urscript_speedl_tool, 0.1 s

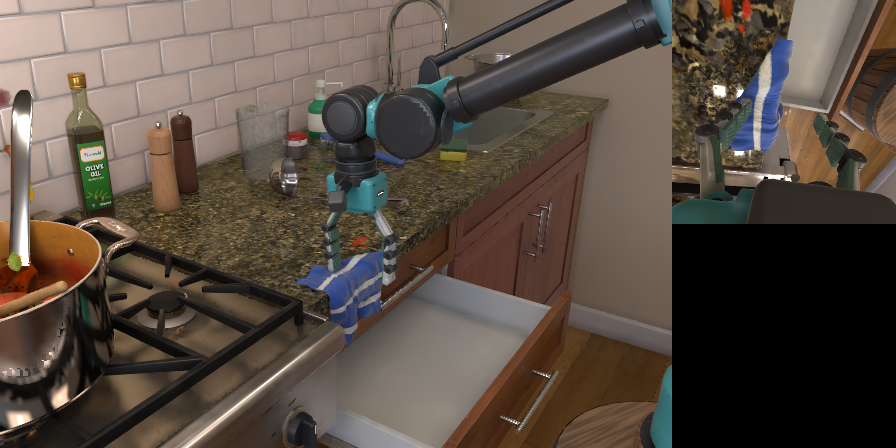R 39 487 952, 6 100 -3, 82 -7 -57, 91. Camera 1414, 0 39 92, 100 0 0

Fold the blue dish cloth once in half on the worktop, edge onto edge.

speedl(in_tool([0.007, -0.049, -0.004, 0.00, 0.00, 0.00]), a=5)
rq_move(56)
